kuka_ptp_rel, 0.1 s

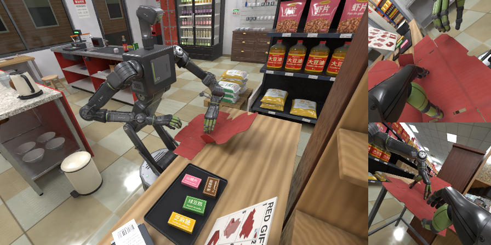R joints -47 35 -18 135 -18 -4 37, 248 -95 847, 47 44 -77, 71 32 62, 40, tips 15 19 124, 21 74 125, 4 75 125, -12 75 122, -28 77 109. L joints 39 31 -56 102 67 -69 -33, 405 44 818, 2 4 -100, -9 100 4, 96, tips 16 12 123, 21 -106 124, 3 -105 124, -13 -107 122, -28 -104 102. Torso joints 435. Base. Camera 834 -783 1477, -50 66 -56, 82 57 -7

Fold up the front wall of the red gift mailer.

R: PTP_REL {A1 2.38, A2 -1.66, A3 -1.50, A4 -3.60, A5 -1.06, A6 2.47, A7 -1.30}
R: GRIP(40.6)
L: SET_middle({middle_x 0.8, middle_y -1.6, middle_z 1.2})
